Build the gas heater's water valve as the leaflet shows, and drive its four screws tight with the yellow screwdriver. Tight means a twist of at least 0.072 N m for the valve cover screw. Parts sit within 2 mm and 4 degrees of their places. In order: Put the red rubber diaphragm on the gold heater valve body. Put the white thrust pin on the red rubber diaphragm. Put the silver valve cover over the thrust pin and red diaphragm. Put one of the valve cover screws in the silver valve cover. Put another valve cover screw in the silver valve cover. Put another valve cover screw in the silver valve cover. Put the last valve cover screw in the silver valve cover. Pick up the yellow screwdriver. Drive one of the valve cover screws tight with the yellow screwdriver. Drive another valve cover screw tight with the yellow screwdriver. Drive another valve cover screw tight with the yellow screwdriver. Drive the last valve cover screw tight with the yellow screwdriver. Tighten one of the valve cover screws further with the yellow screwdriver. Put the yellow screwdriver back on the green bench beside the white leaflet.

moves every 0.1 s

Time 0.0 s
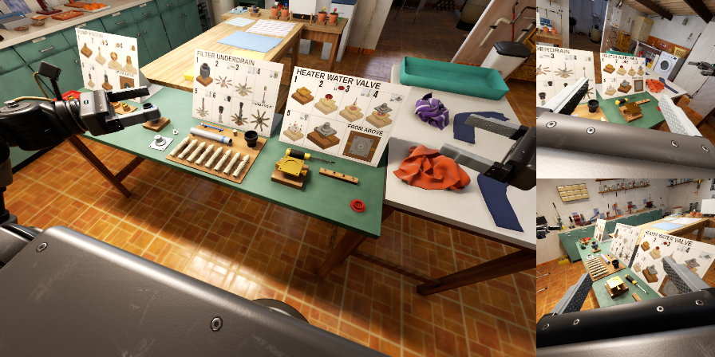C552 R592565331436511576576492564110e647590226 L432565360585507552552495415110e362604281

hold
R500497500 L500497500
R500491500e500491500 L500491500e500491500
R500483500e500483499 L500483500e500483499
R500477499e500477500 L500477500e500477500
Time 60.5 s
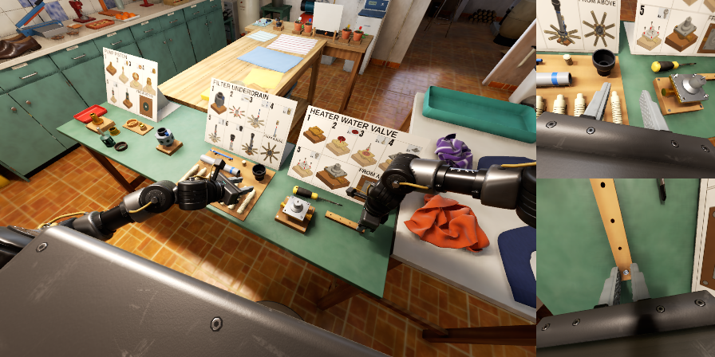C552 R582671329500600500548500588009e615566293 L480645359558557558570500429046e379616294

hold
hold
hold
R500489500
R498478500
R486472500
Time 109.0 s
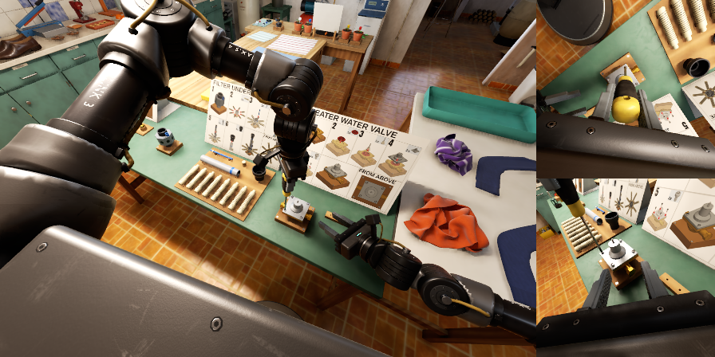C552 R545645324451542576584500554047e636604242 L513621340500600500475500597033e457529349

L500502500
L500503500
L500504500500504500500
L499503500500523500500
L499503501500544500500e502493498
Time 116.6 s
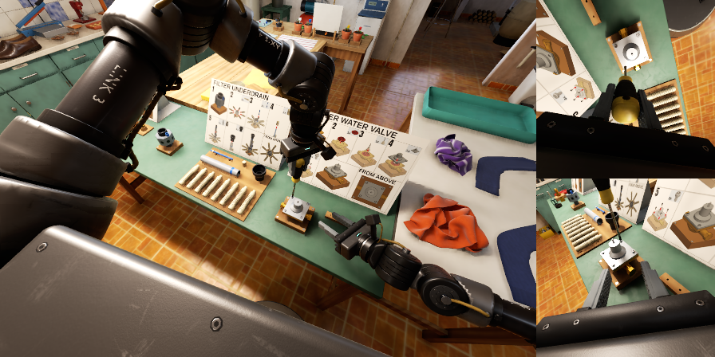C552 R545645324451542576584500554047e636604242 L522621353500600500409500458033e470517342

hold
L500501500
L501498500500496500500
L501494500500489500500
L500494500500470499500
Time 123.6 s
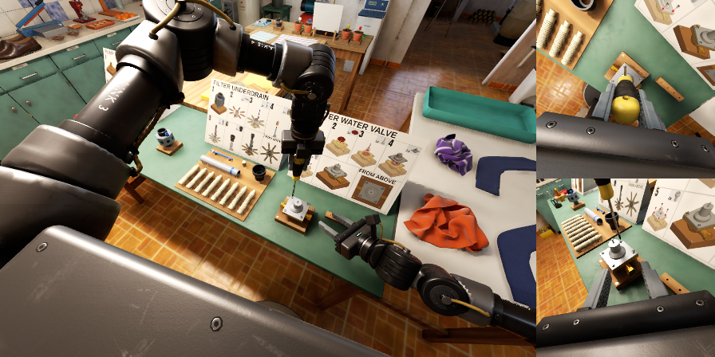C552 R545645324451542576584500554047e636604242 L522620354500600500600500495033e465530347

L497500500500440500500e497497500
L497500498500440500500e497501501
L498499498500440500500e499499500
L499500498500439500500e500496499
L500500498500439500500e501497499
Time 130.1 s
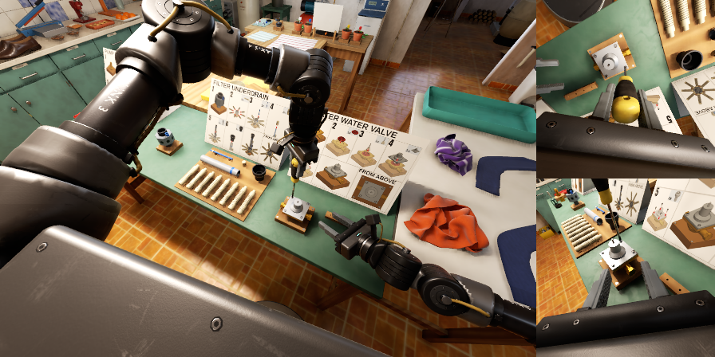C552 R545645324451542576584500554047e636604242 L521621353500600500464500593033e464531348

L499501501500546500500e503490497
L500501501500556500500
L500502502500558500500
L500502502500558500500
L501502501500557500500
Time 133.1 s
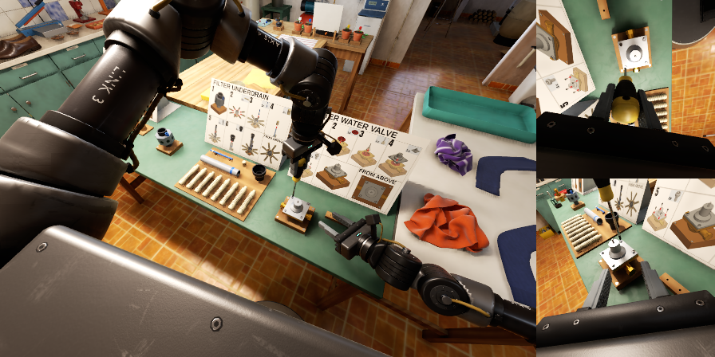C552 R545645324451542576584500554047e636604242 L522620353500600500420500440033e469519342

L501500501500441500500
L501500502500440500500
L500500503500440500500
L499500503500440500500
L499500502500439500500
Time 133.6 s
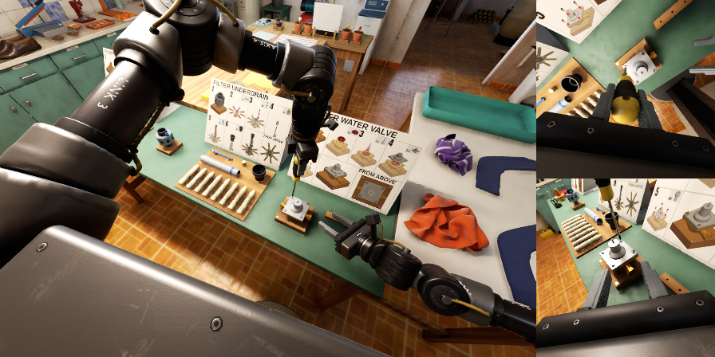C552 R545645324451542576584500554047e636604242 L522620354500600500517500401033e466527346

L499499501500439500500e497510504
L498500501500440500500e499502501
L498500501500440500500e500499500
L498500500500440500500e499499500
L498499500500439500500e499502501
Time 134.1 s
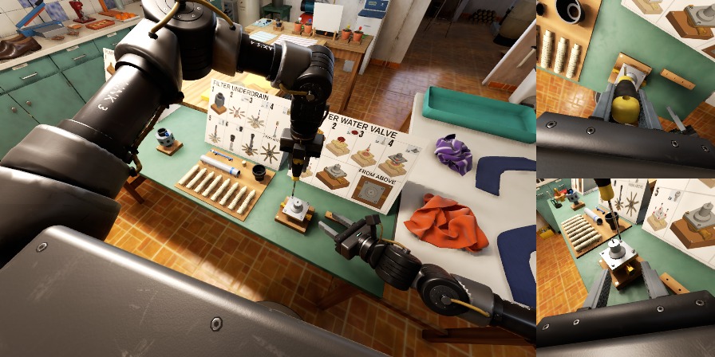C552 R545645324451542576584500554047e636604242 L522620355500600500599500484033e465529347

L497499500500439500500e499499500
L498500499500439500500
L498500498500439500500e500500500
L498500498500439500500e501496499
L499499498500440500500e501497499
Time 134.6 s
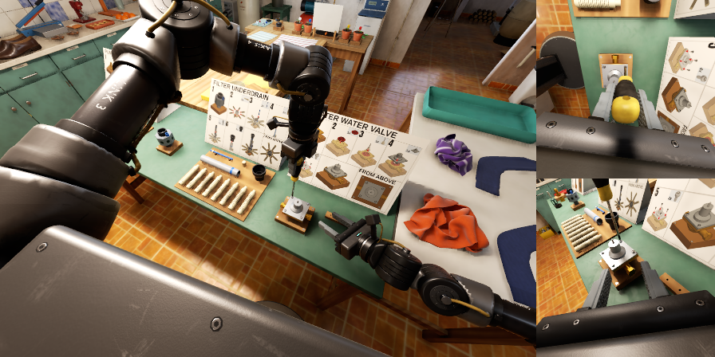C552 R545645324451542576584500554047e636604242 L521620354500600500557500582033e464529347

L500499497500439500500e500500500
L500499499499439500500e500500500
L500500499499441500500e501500500
L500501498500454500500e502498499
L500502498500468500500
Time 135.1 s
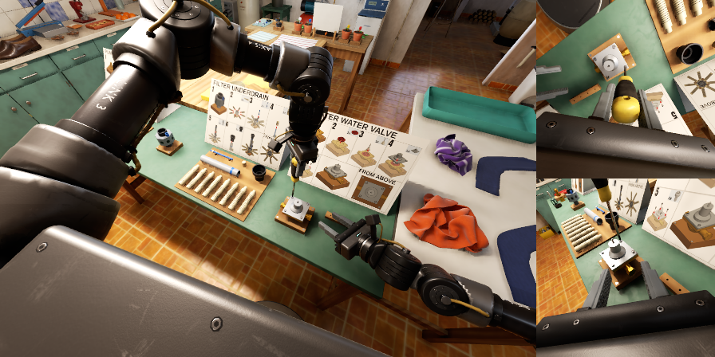C552 R545645324451542576584500554047e636604242 L521621353500600500464500593033e464529347

L500503500
L500505500500503500500
L500504501500527500500
L500502501500546500500
L500501501500555500500
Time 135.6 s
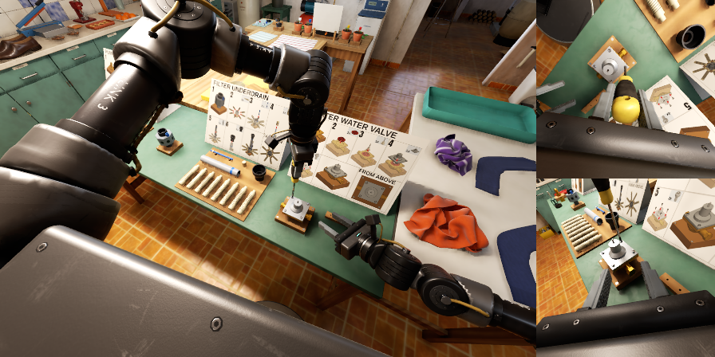C552 R545645324451542576584500554047e636604242 L521622354500600500502500600033e465529347

L500501502500558500500
L500501501500558500500
L501501501500558500500
L501501501500557500500e508487493
L501501501500557500500
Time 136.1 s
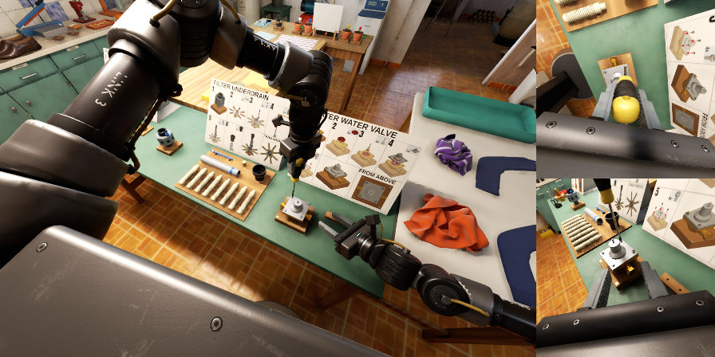C552 R545645324451542576584500554047e636604242 L521622354500600500589500546033e467523345

L502501501500558500500
L502501501500558500500e506494496
L502501500500558500500
L501501500500558499500e501500500
L501501500500558499500e500503501
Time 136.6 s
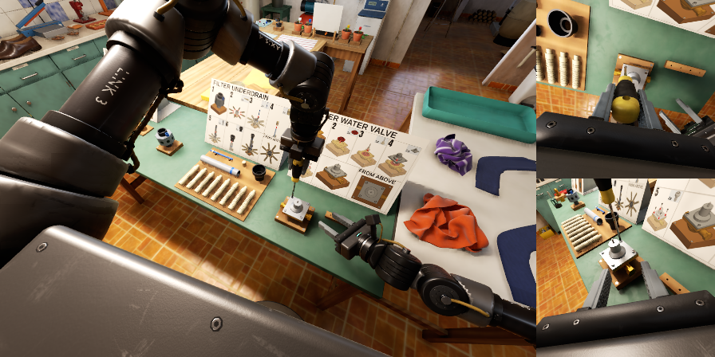C552 R545645324451542576584500554047e636604242 L522622354500600500583500444033e470519342

L502501499500558500500e501501500
L502501499500558500500e500502501
L500501499500558499500
L500501498500557499500e498501501
L500501498500558499500e499502501
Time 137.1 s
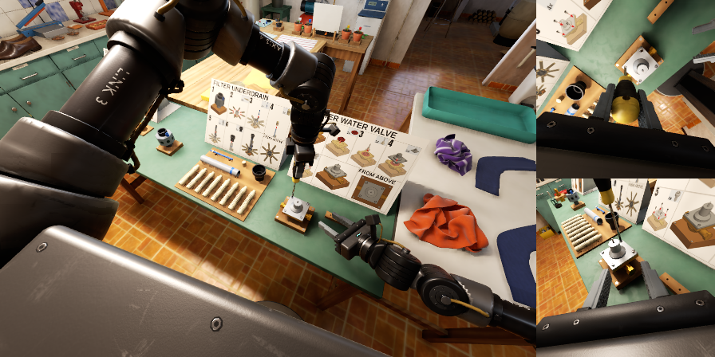C552 R545645324451542576584500554047e636604242 L522622354500600500491500400033e470519342

L500501498500558500500e500502501
L500501498500558500500
L500501498500558500500e499500500
L500501499499554500500e497503502
L500501500499534500500
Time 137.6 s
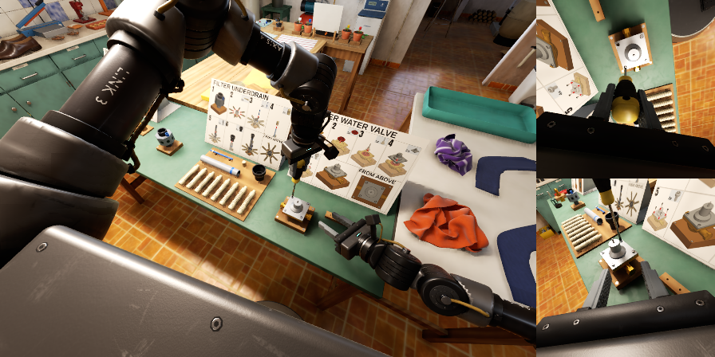C552 R545645324451542576584500554047e636604242 L522622353499600501414500449033e470519342

hold
hold
hold
L499497499500496499500
L500494499500488499500
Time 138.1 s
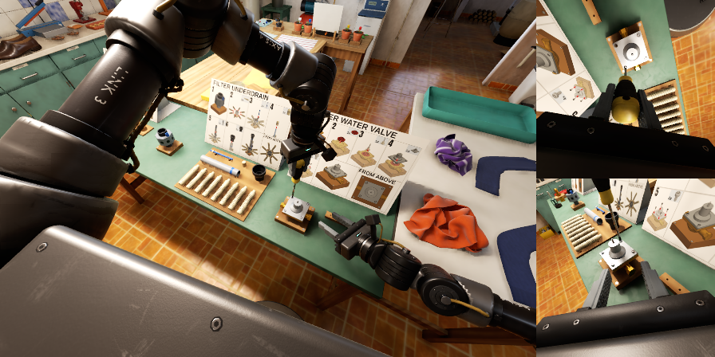C552 R545645324451542576584500554047e635604242 L522621352500600501410500455033e470518342

L500494501499469499500
L501497503499450500500
L501500502500441500500
L500501502500439500500
L500500502500440500500
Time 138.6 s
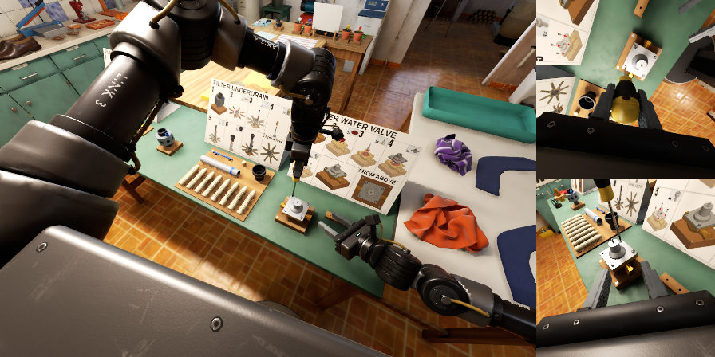C552 R545645324451542576584500554047e635604242 L522621353500600500474500403033e467524345

L499499502500440500500
L500499501500440501500
L500500502500440501500e499510503
L499500501500440500500e499503501
L499500500501440500500e498502501
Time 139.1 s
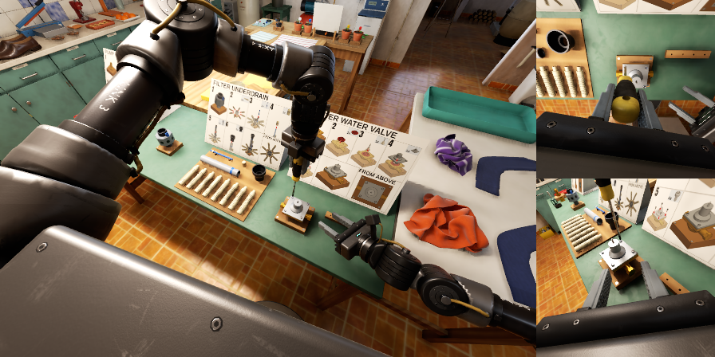C552 R545645324451542576584500554047e635604242 L522620354500600500582500443033e465529347

L497499501500440500500e499499500
L497500500500440500500e497501501
L498500499500440500500e499499500
L498500499500439500500e499502501
L498499499500440500500e499499500
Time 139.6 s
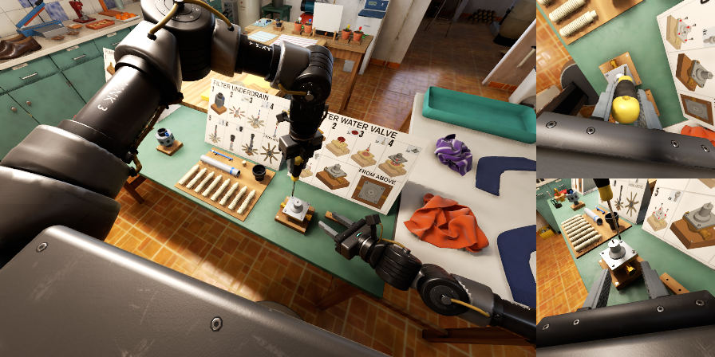C552 R545645324451542576584500554047e636604242 L521620354500600500592500539033e464530347

L499500498500439500500e499499500
L499499498500439500500e501497499
L499499497500439500500e500500500
L500500497500440500500e500500500
L500500499499442500500e499503501
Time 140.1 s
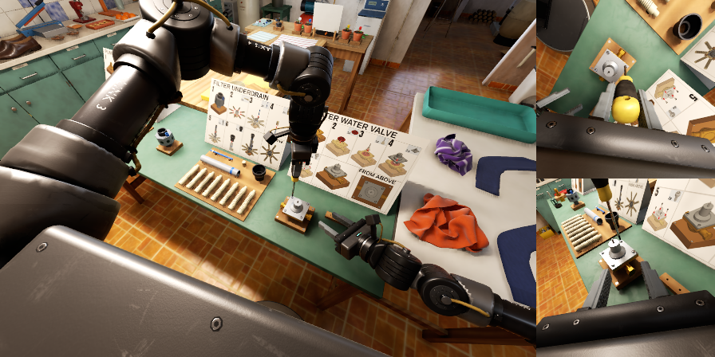C552 R545645324451542576584500554047e636604242 L521620353500600500494500600033e464529347

L500500500499453500500
L500502499500468500500
L500504499
L500505500500503500500
L500504501500527500500
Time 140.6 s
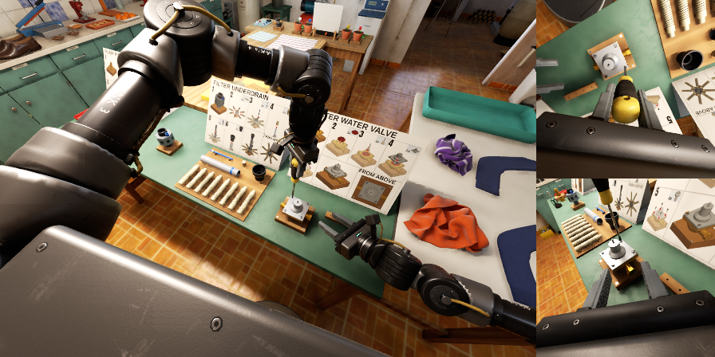C552 R545645324451542576584500554047e636604242 L521622353500600500464500593033e464532348

L499502501500546500500
L500501501500556500500
L500501502500558500500
L500501502500559500500e505486495
L501501502500558500500
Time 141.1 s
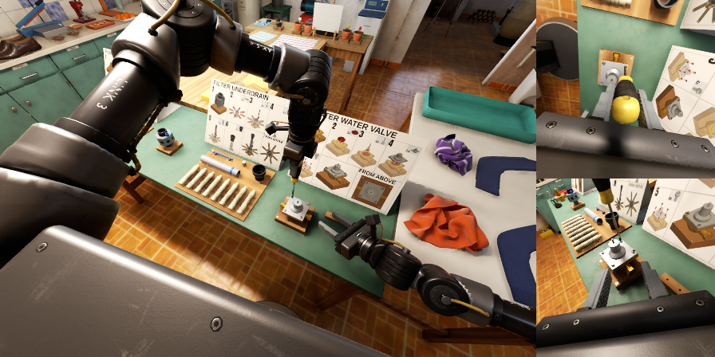C552 R545645324451542576584500554047e636604242 L521622354500600499561500579033e465527347

L501501500501558500500
L501501500501558500500
L502501501500558500500e508487493
L502501501500558500500
L502501500500558500500
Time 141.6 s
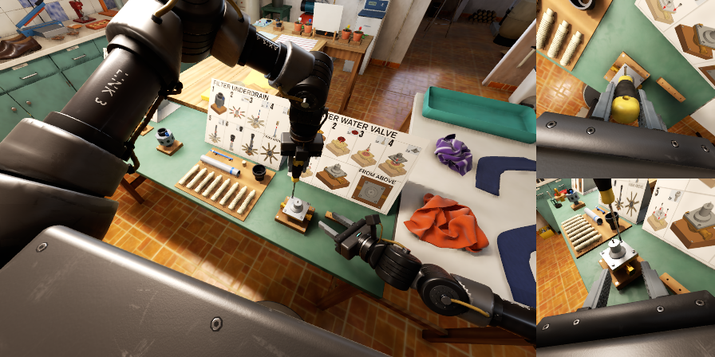C552 R545645324451542576584500554047e636604242 L522622355500600500599500484033e468521343

L502501500500559500500e505497497
L502501500500558500500e501503501
L502501499500558500500
L500501499500557499500e500501501
L500501498500558499500
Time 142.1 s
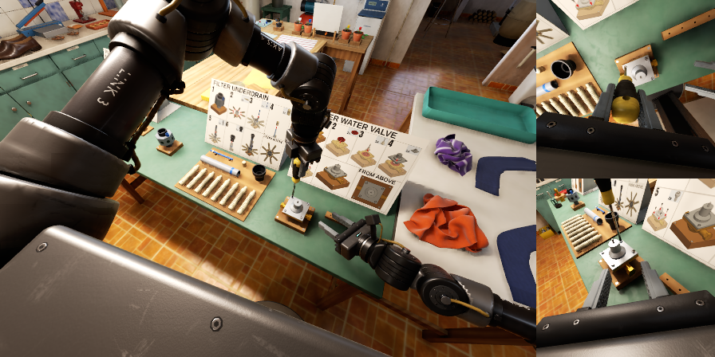C552 R545645324451542576584500554047e636604242 L522622354499600500543500410033e470520342

L500501498500558499500e499501501
L501501498500558500500e500501500
L501501499499557500500e499502501
L500501499499558500500
L498501498500558499500e497502502
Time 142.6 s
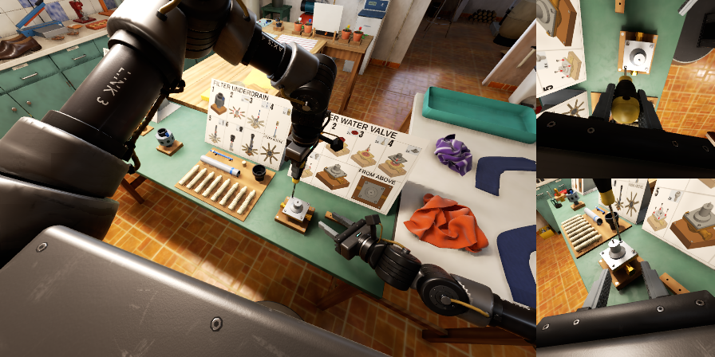C552 R545645324451542576584500554047e636604242 L522622353499600500433500426033e471519342

L498501498500554499500
L500501500499534500500
L500501500499512500500
hold
hold
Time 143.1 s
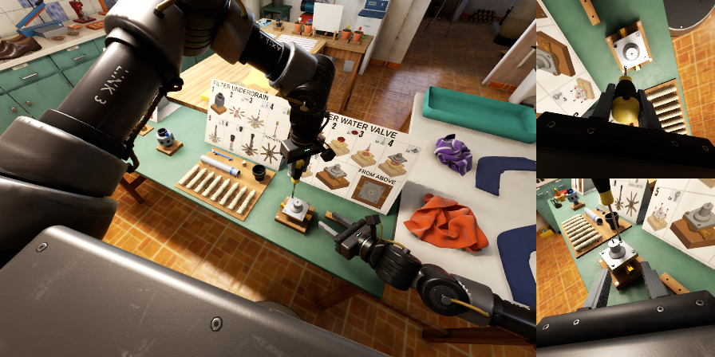C552 R545645324451542576584500554047e635604242 L522622353500600500409500459033e470518342

L501497501499495500500
L501494501499488500500
L502495500500469500500
L501498500501451500500
L500499502500441500500
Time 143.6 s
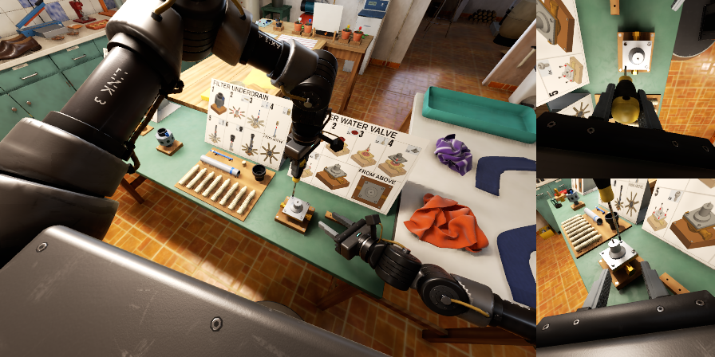C552 R545645324451542576584500554047e636604242 L522621353499600500434500425033e469520343

L499499502500439499500
L500500503500439500500
L499500501500441500500
L499500502500439500500
L499500501500439500500
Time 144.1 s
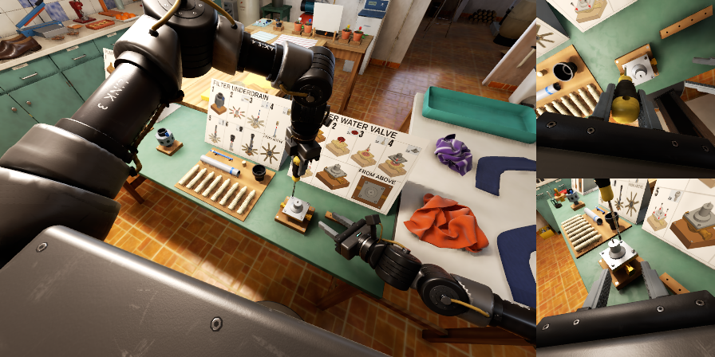C552 R545645324451542576584500554047e636604242 L522620354500600500539500408033e465528347

L500500501500440501500e499507502
L499499501500439501500e500501500
L498499501500439500500e499499500
L498500500500439500500e498501501
L497500500500440500500e499498500
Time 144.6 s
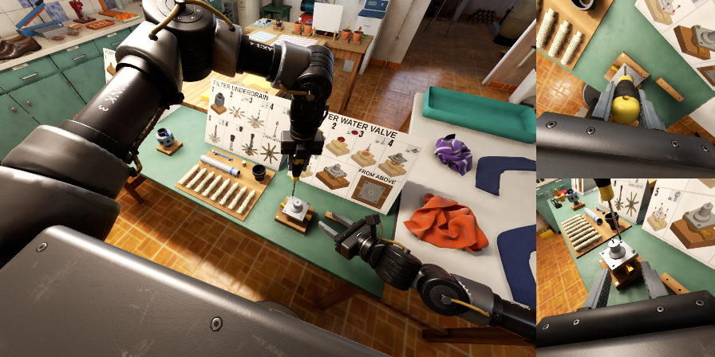C552 R545645324451542576584500554047e636604242 L521621355500600500600500507033e464530347

L497500499500440500500e499499500
L498499498500440500500e499499500
L499499498500440500500e500500500
L499500498500440500500e500499500
L499500497500439500500e500500500
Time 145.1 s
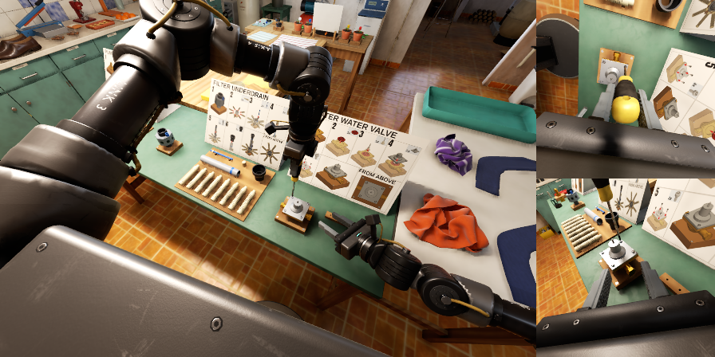C552 R545645324451542576584500554047e636604242 L521621354500600500538500593033e464529347

L500499497500439500500e500500500
L500500499499442500500e500501500
L500501499499453500500
L500502499500468500500e501501500
L500501500500483500500
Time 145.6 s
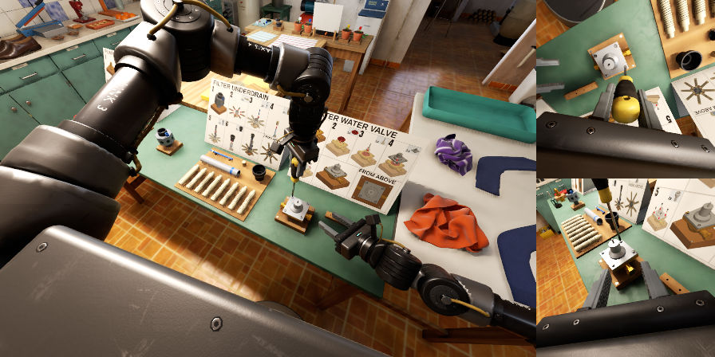C552 R545645324451542576584500554047e636604242 L521621353500600500457500590033e464530347

hold
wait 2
L500500500
L500502500
L500503500
L500504498501503500500
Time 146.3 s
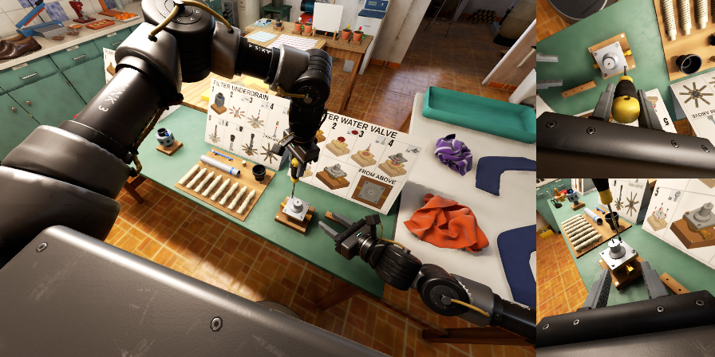C552 R545645324451542576584500554047e636604242 L521622353500600500455500589033e464531348

L499503500500523500500
L499502501500544500500
L499502501500555500500e504489496
L500502502500557500500
L501502502500557501500
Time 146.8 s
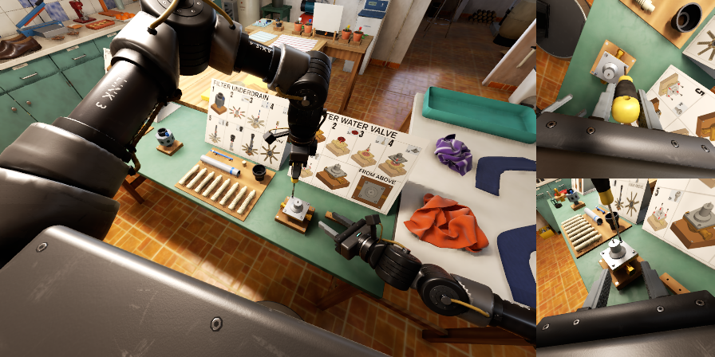C552 R545645324451542576584500554047e636604242 L521622354501600500516500599033e465526346

L502502502500557501500e508488494
L501502502500557500500
L501502501500557500500
L502502501500557500500
L502502501500558500500
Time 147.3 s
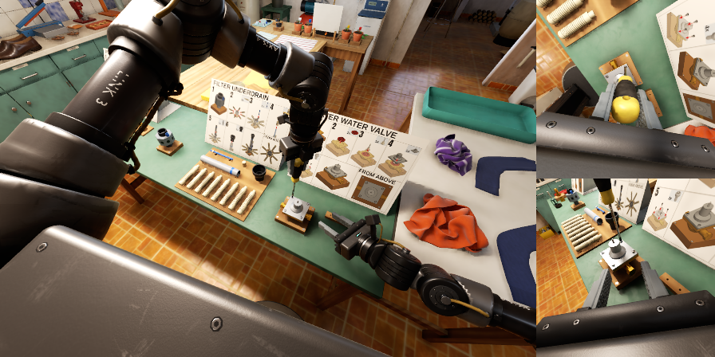C552 R545645324451542576584500554047e636604242 L522622355500600500597500525033e469521343

L502502500500557500500e501499499
L501502500500557499500
L501502500500557499500e499501501
L501502499500556499500e500500500
L502502499500556500500e500503501
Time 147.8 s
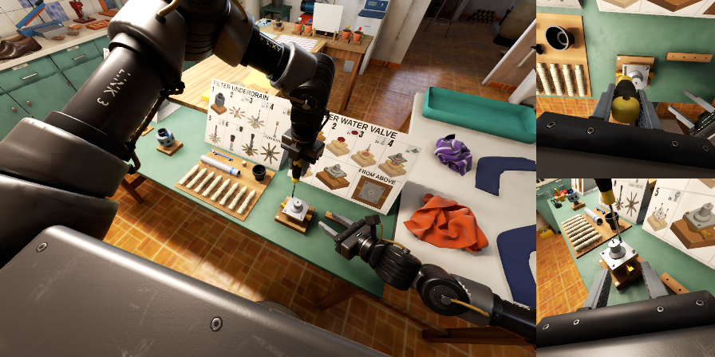C552 R545645324451542576584500554047e636604242 L522622354500600500571500430033e470520342

L502502499500555500500
L500502499500542499500
L500502499500528499500e498501501
L500501499500521499500e497506503
L501501499500519500500
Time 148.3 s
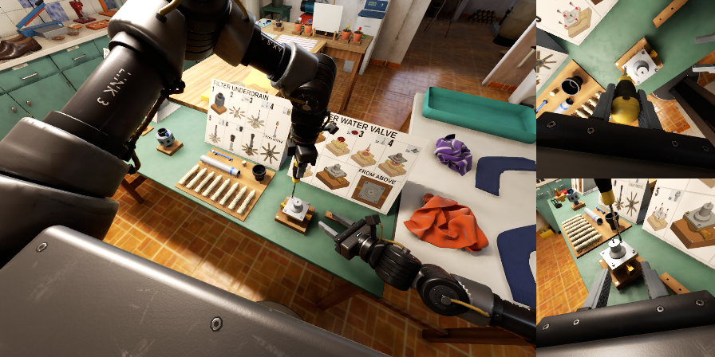C552 R545645324451542576584500554047e636604242 L522622354499600500513501401033e470520342

L500501501499519499500
L500500500500496500500
hold
hold
hold
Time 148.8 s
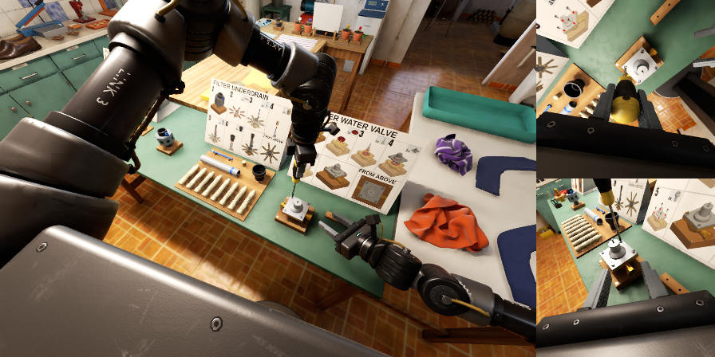C552 R545645324451542576584500554047e636604242 L522622353499600500507500400033e470520342

hold
L500501500
L501502500500501500500
L501502500500507500500
L501502500500513500500
L499502500500516499500
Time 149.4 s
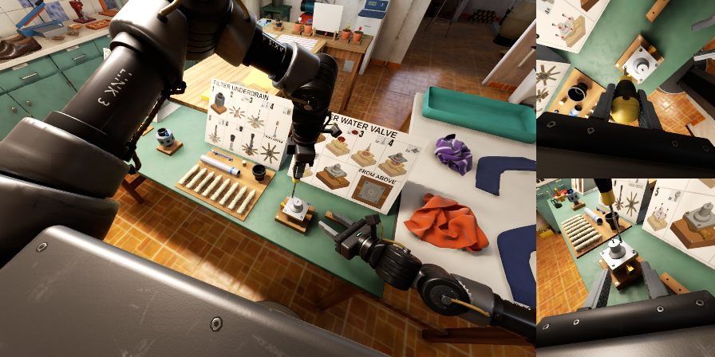C552 R545645324451542576584500554047e636604242 L523622354499600500497500400033e471519342

L499502500500517499500
L501502499500517500500e498504502
L500502500500516500500
L500502499500516500500
L499502499500516499500
